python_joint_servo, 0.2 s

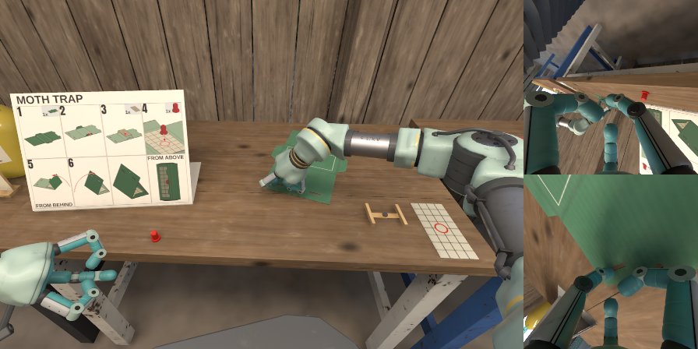R joints 86 41 -97 90 -123 60 49, 643 -184 15, 45 25 -86, -89 23 -40, 11, tips 0 -3 148, 17 9 108, -17 10 108. L joints 52 74 -57 127 -91 59 99, 396 200 82, 18 -72 -67, 34 68 -64, 10, tips 0 0 147, 17 -9 109, -17 -9 108. Torso joints 249. Base. Camera 107 -18 515, 75 -17 -64, -22 -97 0
right.servo_j([1.501, 0.710, -1.701, 1.571, -2.144, 1.054, 0.861])
right.gripper.move(0.011)
right.move_thumb(0.000, -0.003, 0.148)
right.move_index(0.017, 0.009, 0.108)
right.move_middle(-0.017, 0.010, 0.108)
left.servo_j([0.908, 1.297, -0.987, 2.217, -1.582, 1.035, 1.732])
left.gripper.move(0.010)
left.move_thumb(0.000, 0.000, 0.147)
left.move_index(0.017, -0.009, 0.109)
left.move_middle(-0.017, -0.009, 0.108)
torso.move(0.249)
base.move(0.000, 0.000, 0.000)

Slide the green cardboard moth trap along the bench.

right.servo_j([1.497, 0.708, -1.715, 1.713, -2.258, 1.102, 1.019])
right.move_thumb(0.000, 0.002, 0.146)
left.servo_j([0.909, 1.296, -0.987, 2.216, -1.582, 1.036, 1.732])
left.move_thumb(0.000, 0.000, 0.146)
left.move_index(0.017, -0.010, 0.109)
left.move_middle(-0.017, -0.010, 0.109)
